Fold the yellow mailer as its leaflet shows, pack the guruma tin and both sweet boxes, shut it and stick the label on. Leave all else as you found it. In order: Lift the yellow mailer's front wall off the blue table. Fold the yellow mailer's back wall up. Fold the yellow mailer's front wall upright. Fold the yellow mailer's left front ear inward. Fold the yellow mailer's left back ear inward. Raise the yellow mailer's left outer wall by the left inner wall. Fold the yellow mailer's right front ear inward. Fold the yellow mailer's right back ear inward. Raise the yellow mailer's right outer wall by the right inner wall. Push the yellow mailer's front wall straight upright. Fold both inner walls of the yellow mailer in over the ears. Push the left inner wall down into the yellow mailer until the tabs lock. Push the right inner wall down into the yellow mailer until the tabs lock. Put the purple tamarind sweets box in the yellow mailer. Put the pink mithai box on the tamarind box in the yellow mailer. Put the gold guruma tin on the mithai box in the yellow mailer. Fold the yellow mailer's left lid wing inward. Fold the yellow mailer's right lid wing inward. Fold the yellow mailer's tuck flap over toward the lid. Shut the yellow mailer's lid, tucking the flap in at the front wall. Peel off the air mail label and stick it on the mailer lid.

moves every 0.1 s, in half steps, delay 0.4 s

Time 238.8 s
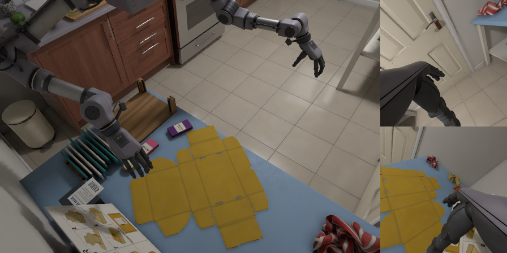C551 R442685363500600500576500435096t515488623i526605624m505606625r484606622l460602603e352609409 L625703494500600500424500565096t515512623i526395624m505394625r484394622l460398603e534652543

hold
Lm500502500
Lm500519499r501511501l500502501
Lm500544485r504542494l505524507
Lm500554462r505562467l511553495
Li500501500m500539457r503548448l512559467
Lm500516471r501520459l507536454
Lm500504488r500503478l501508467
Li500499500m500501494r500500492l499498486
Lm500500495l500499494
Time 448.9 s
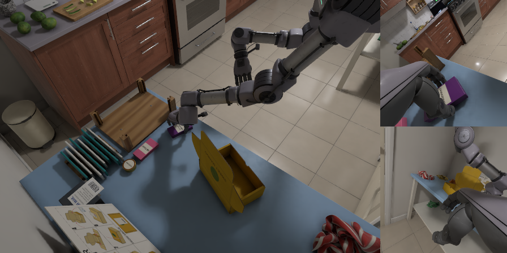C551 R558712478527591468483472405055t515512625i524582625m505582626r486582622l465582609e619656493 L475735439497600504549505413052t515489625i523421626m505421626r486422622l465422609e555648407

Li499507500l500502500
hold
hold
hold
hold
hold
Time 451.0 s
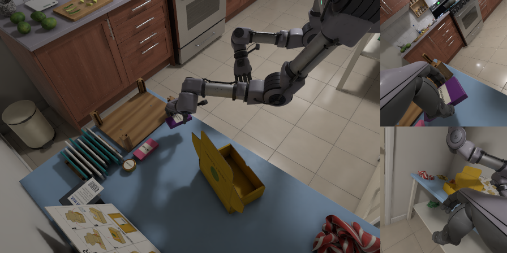C551 R558712478527591468483472406055t515512625i524582625m505582626r486582622l465582609e619656493 L475717439497600504549505413050t515487624i523422626m505421625r486421622l466427609e563651407

hold
L498500500
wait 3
L534486476500498500500
L570474452500496500500t502490499
L585476437500494500500
L574478433500494500500
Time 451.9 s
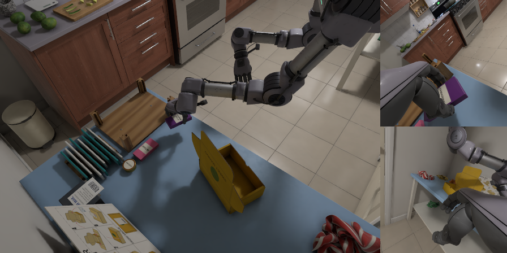C551 R558712478527591468483472405055t515512625i524582625m505582626r486582622l465582609e619656493 L475718439497600504549505413050t515487624i523422626m505421625r486421622l466427609e563651407

L570480428500494500500
L571484423500494498500
L569488422502494498500
L563488423502494500500
L560490420500494500500
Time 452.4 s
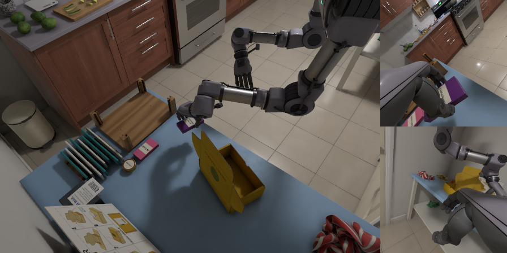C551 R558712478527591468483472406055t515512625i524582625m505582626r486582622l465582609e619656493 L490712427496600504552505415050t516487624i523422626m505422625r486421622l466427609e582656397

L560494416500494500500t500489499i500506499m500503500r500502499
L553496415500494500500
L553496413500494498500
L550500409500494498500
L544504409500494500500
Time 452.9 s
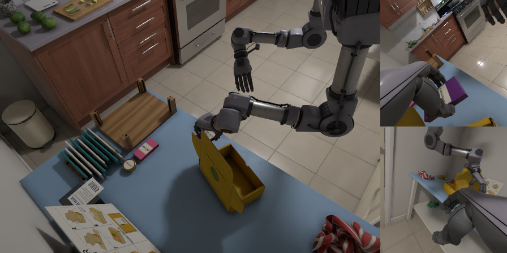C551 R558712478527591468483472406055t515512625i524582625m505582626r486582622l465582609e619656493 L509708405496600504557506418050t516487624i523422626m505422625r486421622l466427609e602654373

L535508407500494500500
L527518408500494500500
L512540442
L504562481
L501570504
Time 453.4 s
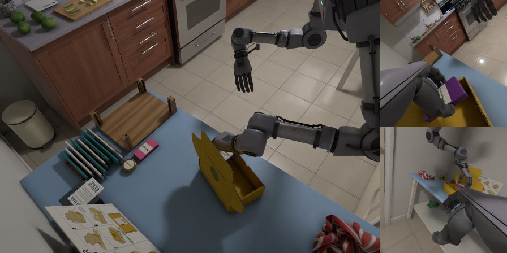C551 R558712478527591468483472406055t515512625i524582625m505582626r486582622l465582609e619656493 L523708381497600504562505422050t515487624i523422626m505422625r486422621l466427609e612635340

L500568502
L500564500
L500556500
L500540500t499490499r500501500
L500528500t499492499i500504499
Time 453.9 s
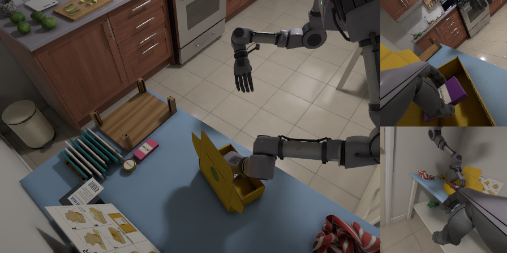C551 R558712478527591468483472405055t515512625i524582625m505582626r486582622l465582609e619656493 L527721368497600504564506423050t515487624i523422626m505422625r486422621l466427609e611632335

Lt500497500i500501500m500501500r500501500
L500502500t501500500i500499500m500499500r500500499
Lt501500500r500499500l500499500
Lt501500500i500499500m500499500r500499500l500498500
Lt500501500i500499500m500499500r500499500
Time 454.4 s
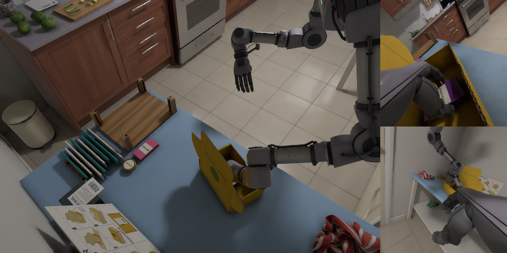C551 R558712478527591468483472405055t515512625i524582625m505582626r486582622l465582609e619656493 L527734368496600504564505423050t514488624i523422625m505422625r486421621l466427609e608640345

Lt500503500i500497500m500497500r500497500l499497500
Lt500507500i501493500m500493500r499493500l498492500
Lt500506500i501493500m500493500r499493500l498488500
Lt500502500
hold
hold
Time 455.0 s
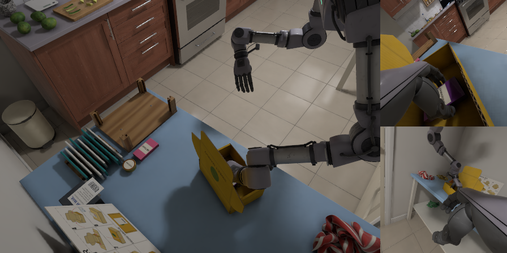C551 R558712478527591468483472405055t515512625i524582625m505582626r486582622l465582609e619656493 L527734368497600504564505423057t515491624i524418626m505418626r486418621l466424609e608640345

Ll500499500
hold
Lr500500501
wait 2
L500468500m500499500r500499500
L500434500t500501500i500499500
L500422498
L500422500
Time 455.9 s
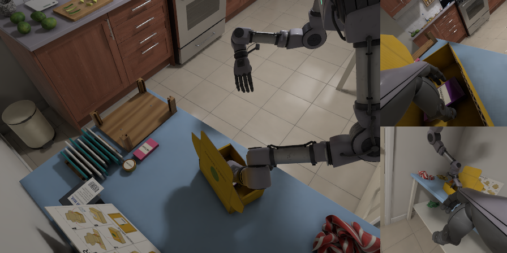C551 R558712478527591468483472405055t515512625i524582625m505582626r486582622l465582609e619656493 L527734368497600504564505423067t515494624i524413626m505412626r486412622l463412609e608640345

L500424500
L500428500
L500454502
hold
hold
